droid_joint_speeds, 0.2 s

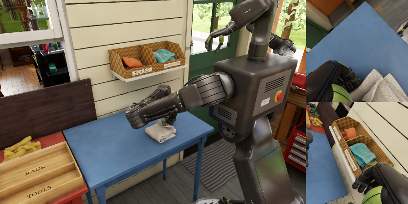R joints 89 69 -55 111 104 -73 0, 446 -237 1228, 13 16 -98, 69 70 21, 28, tips 15 25 124, 21 68 125, 4 68 125, -12 68 121, -27 70 109. L joints 53 34 -72 100 64 -76 -26, 421 108 844, 2 38 -93, -9 92 38, 30, tips 15 -24 124, 21 -69 125, 4 -69 125, -12 -69 122, -27 -70 109. Torso joints 472. Base. Camera -411 733 1536, 75 -48 -46, -54 -84 -2

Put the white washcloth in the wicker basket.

[0.00, 0.00, 0.00, 0.00, 0.00, 0.00, 0.00, 0.71, 0.000, 0.000, 0.000, 0.000, 0.000, 0.000, 0.000, 0.000, 0.000, 0.000, 0.000, 0.000, 0.000, 0.000, 0.000, 0.00, 0.00, 0.00, 0.00, 0.00, 0.00, 0.00, 0.70, 0.000, -0.005, 0.000, 0.000, 0.000, 0.000, 0.000, 0.000, 0.000, 0.000, 0.000, 0.000, 0.000, 0.000, 0.000, 0.000, 0.000, 0.000, 0.00]
